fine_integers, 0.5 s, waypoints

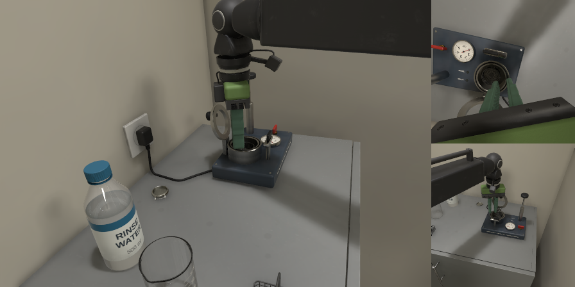R 332 -747 947, 0 0 -100, 33 94 0, 18. Camera 554 -229 1239, -27 -84 -47, -93 35 -9
33231,-74728,94651,-5246,-30975,23,1800

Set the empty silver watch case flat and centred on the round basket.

40125,-73574,94641,5657,-30888,42,1800
